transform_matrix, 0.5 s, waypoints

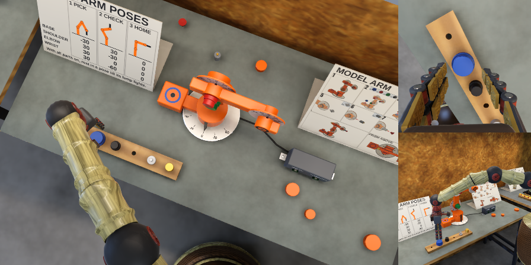R 486 653 108, 1 -1 -100, 90 -43 1, 58. Base. Camera 405 253 1417, 16 6 -99, 36 -93 0
matrix: 0.427 0.904 0.007 0.486 0.904 -0.427 -0.008 0.653 -0.004 0.010 -1.000 0.108; gripper: 0.058
base: 0.000 0.000 0.000

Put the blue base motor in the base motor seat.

matrix: 0.423 0.906 -0.002 0.482 0.906 -0.423 0.009 0.651 0.007 -0.006 -1.000 0.053
